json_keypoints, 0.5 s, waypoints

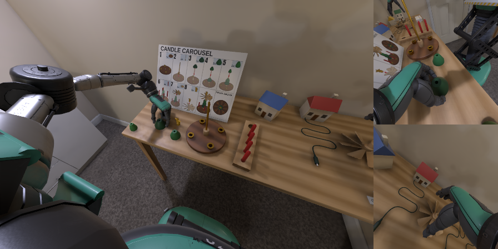R 583 -419 132, 0 -1 -100, 100 0 0, 96, tips 15 -12 123, 21 106 124, 4 107 125, -13 107 122, -28 104 102. L 451 329 15, -41 0 -91, 0 100 0, 37, tips 16 -9 124, 15 -78 125, 6 -44 73, -10 -40 65, -21 -39 58. Base. Head 23 42. Camera 138 32 474, 58 29 -76, 38 -92 -6
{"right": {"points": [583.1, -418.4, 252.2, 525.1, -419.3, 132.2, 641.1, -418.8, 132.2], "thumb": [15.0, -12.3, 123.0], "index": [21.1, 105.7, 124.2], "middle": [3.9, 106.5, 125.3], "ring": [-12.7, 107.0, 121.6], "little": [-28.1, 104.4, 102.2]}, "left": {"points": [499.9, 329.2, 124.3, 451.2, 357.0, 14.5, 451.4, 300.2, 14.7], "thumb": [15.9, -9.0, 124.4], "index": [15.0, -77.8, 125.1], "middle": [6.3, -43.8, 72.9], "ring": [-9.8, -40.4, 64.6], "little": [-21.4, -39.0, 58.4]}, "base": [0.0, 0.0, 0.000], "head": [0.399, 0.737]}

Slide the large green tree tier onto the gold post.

{"right": {"points": [583.3, -418.3, 252.1, 525.2, -419.3, 132.1, 641.2, -418.7, 132.1], "thumb": [14.9, -12.0, 123.1], "index": [21.1, 105.6, 124.3], "middle": [3.7, 106.2, 125.0], "ring": [-12.8, 107.2, 121.5]}, "left": {"points": [499.6, 330.0, 151.4, 450.6, 349.8, 41.7, 450.4, 308.0, 42.2], "thumb": [15.9, -25.0, 123.5], "index": [16.0, -65.8, 124.1], "middle": [6.3, -43.8, 67.0], "ring": [-9.8, -40.4, 59.0], "little": [-20.8, -39.8, 53.8]}, "base": [0.0, -0.6, 0.000]}
